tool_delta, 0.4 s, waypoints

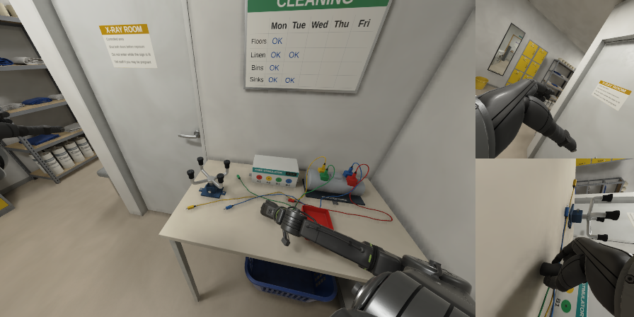R 146 583 464, 32 69 64, -90 1 44, 13, tips 12 22 105, 12 59 105, 6 37 55, -8 35 49, -18 34 44. L -401 110 293, 2 18 98, 97 23 -6, 81, tips 13 10 103, 18 -89 104, 3 -89 105, -11 -90 102, -24 -88 86. Base. Head -28 33. Camera 604, 0 55 84, 100 0 0

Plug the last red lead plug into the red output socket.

R492500457500500500514t500489500i500509500m500500505r500499505l500499503 L500500500 B500500500 E501501
